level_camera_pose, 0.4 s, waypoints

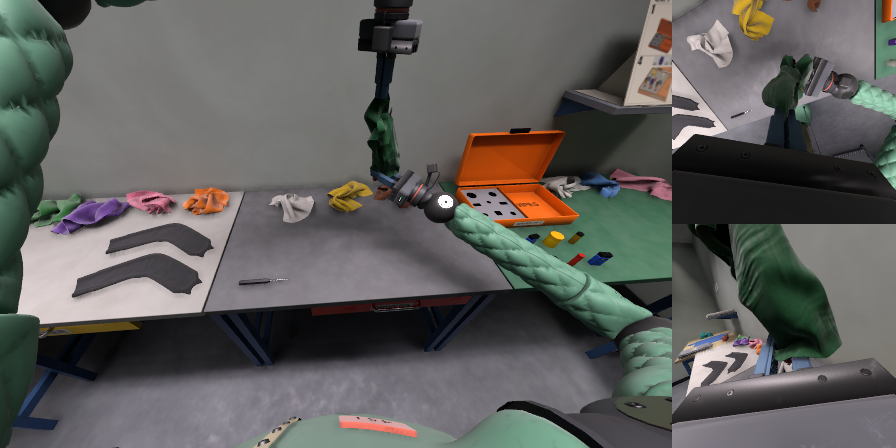R 123 362 594, -80 -21 56, 58 0 82, 17. L 104 142 573, 0 100 0, 87 0 -50, 3. Base. Head -5 44. Camera 1441, 0 70 71, 100 0 0
R531590399420479556558500582017 L526535393500600500587500450003 B500500500 E500500

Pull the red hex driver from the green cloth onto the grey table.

R531593399420479556558500582014 L526535393500600500587500450002
